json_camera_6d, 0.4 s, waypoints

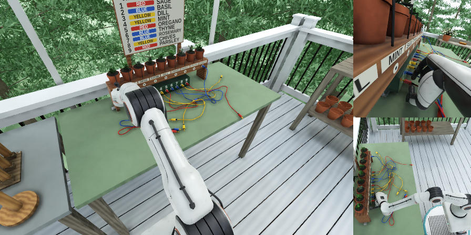R -199 -109 1116, -7 30 95, 84 -50 22, 8, tips 22 44 154, 25 86 157, 9 62 95, -14 59 83, -31 57 76. Base. Head -33 44. Camera 721, 0 -72 -69
{"arm": {"position": [-0.199, -0.109, 1.116], "rotation": [-0.543, -0.811, 0.220, 0.837, -0.500, 0.223], "gripper": 0.008, "thumb": [0.022, 0.044, 0.154], "index": [0.025, 0.086, 0.157], "middle": [0.009, 0.062, 0.095], "ring": [-0.014, 0.059, 0.083], "little": [-0.031, 0.057, 0.076]}, "base": [0.000, 0.000, 0.000], "head": [-0.571, 0.766]}

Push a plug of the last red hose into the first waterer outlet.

{"arm": {"position": [-0.194, -0.102, 1.110], "rotation": [-0.559, -0.807, 0.192, 0.824, -0.514, 0.239], "gripper": 0.005, "thumb": [0.024, 0.047, 0.154], "index": [0.025, 0.086, 0.156], "middle": [0.008, 0.062, 0.104], "ring": [-0.014, 0.058, 0.091], "little": [-0.030, 0.056, 0.080]}, "base": [0.000, 0.000, 0.000], "head": [-0.571, 0.767]}
